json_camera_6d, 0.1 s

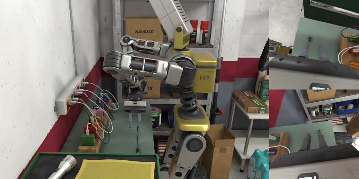R 15 37 1573, -8 36 93, 99 -4 10, 24. L 0 179 1196, -4 94 -33, -100 -2 6, 30. Base. Camera 703, 0 -93 -35
{"right": {"position": [0.015, 0.037, 1.573], "rotation": [-0.072, -0.933, 0.352, 0.994, -0.039, 0.102], "gripper": 0.024}, "left": {"position": [0.000, 0.179, 1.196], "rotation": [-0.045, -0.328, -0.944, -0.998, -0.024, 0.056], "gripper": 0.030}, "base": [0.000, 0.000, 0.000]}

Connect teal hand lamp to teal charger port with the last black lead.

{"right": {"position": [0.031, 0.072, 1.585], "rotation": [-0.071, -0.942, 0.327, 0.993, -0.037, 0.109], "gripper": 0.024}, "left": {"position": [0.014, 0.215, 1.207], "rotation": [-0.019, -0.331, -0.943, -1.000, -0.013, 0.025], "gripper": 0.030}, "base": [0.000, 0.000, 0.000]}
